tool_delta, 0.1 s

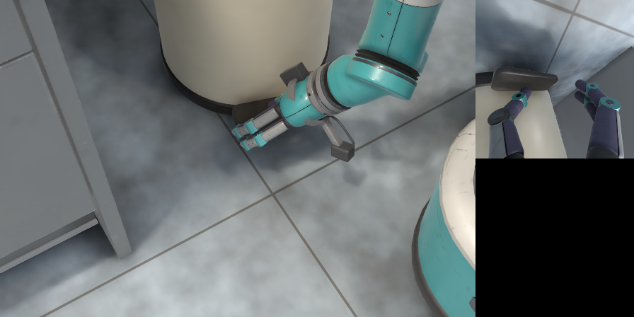R 7 876 561, -61 77 18, -57 -27 -78, 63, tips 0 -42 123, 10 36 124, -10 36 124. Camera 948, -2 87 50, 100 2 0

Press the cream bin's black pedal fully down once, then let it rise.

R487518479498503498543t500478499i500524500m500524500
